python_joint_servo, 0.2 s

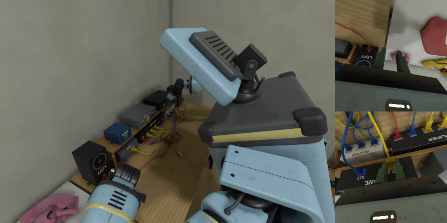R joints 104 64 -82 81 76 -58 19, 635 -477 162, 50 1 -87, -1 100 0, 19. L joints 111 67 -100 132 50 -70 73, 470 284 140, 50 0 -87, 0 100 0, 28. Torso joints 419. Base. Camera 111 492 706, 41 -77 -48, -89 -46 -1
right.servo_j([1.809, 1.122, -1.425, 1.419, 1.328, -1.020, 0.334])
right.gripper.move(0.019)
left.servo_j([1.938, 1.176, -1.743, 2.306, 0.878, -1.221, 1.275])
left.gripper.move(0.028)
torso.move(0.419)
base.move(0.000, 0.000, 0.000)

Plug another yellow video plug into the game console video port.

right.servo_j([1.810, 1.106, -1.422, 1.395, 1.330, -1.021, 0.325])
right.gripper.move(0.000)
left.servo_j([1.937, 1.176, -1.743, 2.305, 0.878, -1.220, 1.275])
